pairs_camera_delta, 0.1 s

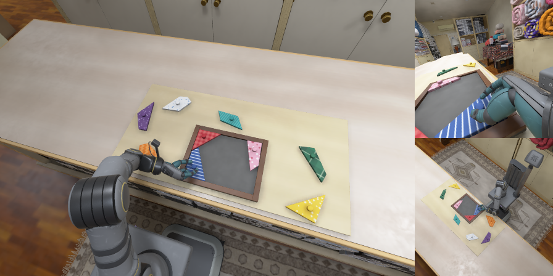R -55 108 741, 73 -17 66, 56 69 -45, 17, tips 14 18 104, 13 58 106, 5 37 54. Base. Camera 1642, -7 -47 -88

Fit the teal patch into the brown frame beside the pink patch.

position x=+2 y=-15 z=-17 rotation rx=-0.2 ry=-1.0 rz=-2.0 grip=+10 thumb thumb_x=-1 thumb_y=-7 thumb_z=+0 index index_x=+0 index_y=+8 index_z=-1 middle middle_x=+0 middle_y=-1 middle_z=+5
